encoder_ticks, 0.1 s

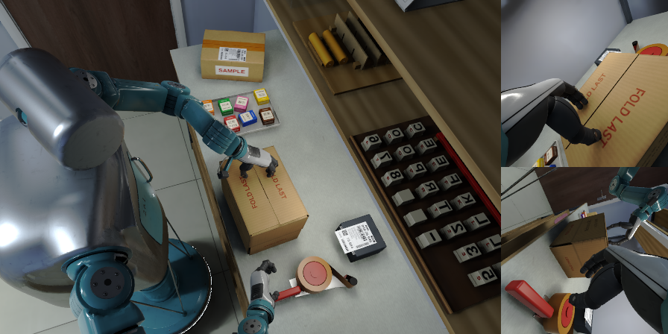R joints 65 81 -102 118 130 -8 -112, 391 -268 147, 57 8 -82, 7 99 15, 47, tips 15 16 124, 21 78 126, 4 78 125. L joints 51 20 -61 116 22 -96 57, 446 38 218, 1 -1 -100, -98 19 -1, 56, tips 15 -11 124, 21 -83 125, 4 -83 125. Torso joints 417. Base. Camera 229 -423 1161, 19 45 -87, 95 -32 4
2790,2966,890,3389,3529,1962,775,47,15,16,124,21,78,126,4,78,125,2623,2279,1359,3364,2299,957,2696,56,15,-11,124,21,-83,125,4,-83,125,417,0,0,2048

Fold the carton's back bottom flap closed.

2592,2958,1022,3354,3555,1995,598,46,15,16,124,21,78,126,4,78,126,2619,2280,1355,3358,2294,964,2696,61,16,-10,124,21,-83,125,4,-87,126,417,0,0,2048
